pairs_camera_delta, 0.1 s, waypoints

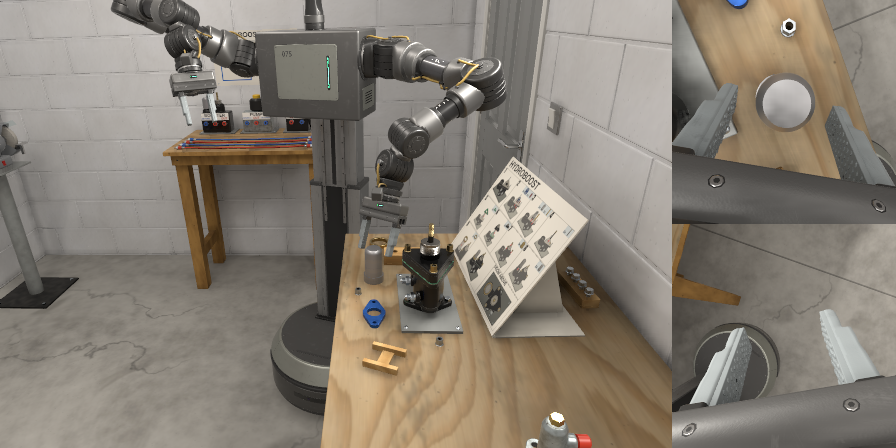R -359 -280 1258, 23 97 2, -88 22 -42, 56. L 99 60 1182, -22 97 8, -79 -22 58, 70. Base. Camera 630, -3 -91 -41

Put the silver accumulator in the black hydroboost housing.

R: position x=+0 y=+0 z=+0 rotation rx=+0.4 ry=+0.1 rz=-0.2 | L: position x=-4 y=+21 z=+2 rotation rx=-0.1 ry=+0.0 rz=+0.0 | base forward=+0 left=+0 turn_left=+0.0
